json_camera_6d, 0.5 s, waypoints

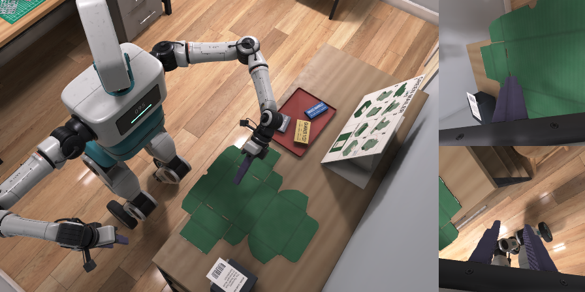R -335 318 1225, 23 32 92, -96 25 16, 44. L 65 125 1354, -44 83 34, 41 -16 90, 0. Base. Camera 1348, 2 -48 -88
{"right": {"position": [-0.335, 0.318, 1.225], "rotation": [0.181, 0.913, -0.366, -0.955, 0.252, 0.155], "gripper": 0.044}, "left": {"position": [0.065, 0.125, 1.354], "rotation": [-0.802, -0.531, 0.272, 0.408, -0.155, 0.900], "gripper": 0.000}, "base": [0.000, 0.000, 0.000]}

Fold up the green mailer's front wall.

{"right": {"position": [-0.223, 0.264, 1.287], "rotation": [-0.160, 0.981, -0.107, -0.927, -0.112, 0.359], "gripper": 0.044}, "left": {"position": [0.065, 0.125, 1.354], "rotation": [-0.802, -0.531, 0.272, 0.408, -0.155, 0.900], "gripper": 0.000}, "base": [0.000, 0.000, 0.000]}
